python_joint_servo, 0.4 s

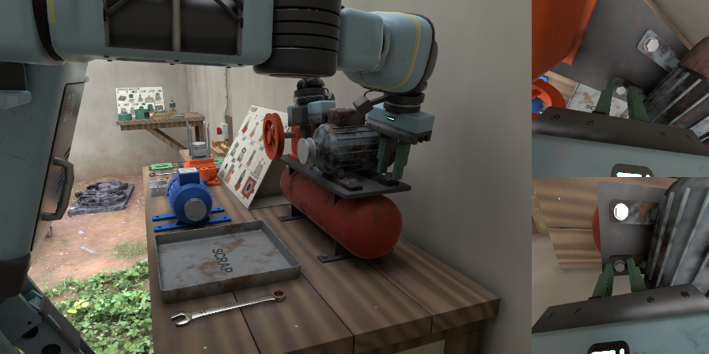R joints 105 9 -91 41 -82 80 -163, 651 -100 192, 0 18 -98, -24 96 17, 25. L joints 124 13 -125 72 -57 59 63, 576 75 193, 0 -16 -99, 31 -94 16, 25. Torso joints 466. Base. Camera 185 -695 378, 32 91 -26, 94 -34 -2
right.servo_j([1.832, 0.157, -1.596, 0.716, -1.438, 1.400, -2.844])
right.gripper.move(0.025)
left.servo_j([2.157, 0.231, -2.188, 1.249, -0.991, 1.032, 1.095])
left.gripper.move(0.025)
torso.move(0.466)
base.move(0.000, 0.000, 0.000)

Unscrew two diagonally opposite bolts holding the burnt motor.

right.servo_j([1.829, 0.157, -1.606, 0.713, -1.427, 1.392, -2.234])
left.servo_j([2.113, 0.261, -2.119, 1.253, -1.064, 1.055, 0.509])
torso.move(0.467)
